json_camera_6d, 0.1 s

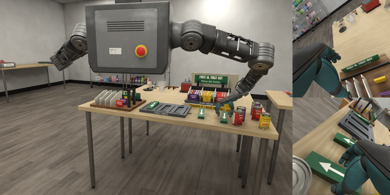R 501 109 1244, -1 97 23, -92 -10 37, 54, tips 15 12 125, 21 82 126, 4 81 125, -13 82 121. L -231 -259 1460, 0 97 24, -21 23 -95, 96, tips 15 12 123, 21 -106 124, 4 -106 125, -13 -107 122. Base. Camera 431, 0 -97 -24
{"right": {"position": [0.501, 0.109, 1.244], "rotation": [-0.385, 0.212, -0.898, -0.923, -0.099, 0.372], "gripper": 0.054, "thumb": [0.015, 0.012, 0.125], "index": [0.021, 0.082, 0.126], "middle": [0.004, 0.081, 0.125], "ring": [-0.013, 0.082, 0.121]}, "left": {"position": [-0.231, -0.259, 1.460], "rotation": [0.977, 0.055, -0.205, -0.212, 0.232, -0.949], "gripper": 0.096, "thumb": [0.015, 0.012, 0.123], "index": [0.021, -0.106, 0.124], "middle": [0.004, -0.106, 0.125], "ring": [-0.013, -0.107, 0.122]}, "base": [0.000, 0.000, 0.000]}

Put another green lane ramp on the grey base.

{"right": {"position": [0.502, 0.112, 1.245], "rotation": [-0.385, 0.221, -0.896, -0.923, -0.098, 0.372], "gripper": 0.054, "thumb": [0.015, 0.012, 0.125], "index": [0.021, 0.082, 0.126], "middle": [0.004, 0.081, 0.125], "ring": [-0.013, 0.082, 0.121]}, "left": {"position": [-0.231, -0.259, 1.460], "rotation": [0.977, 0.055, -0.205, -0.212, 0.232, -0.949], "gripper": 0.096, "thumb": [0.015, 0.012, 0.123], "index": [0.021, -0.106, 0.124], "middle": [0.004, -0.106, 0.125], "ring": [-0.013, -0.107, 0.122]}, "base": [0.000, 0.000, 0.000]}
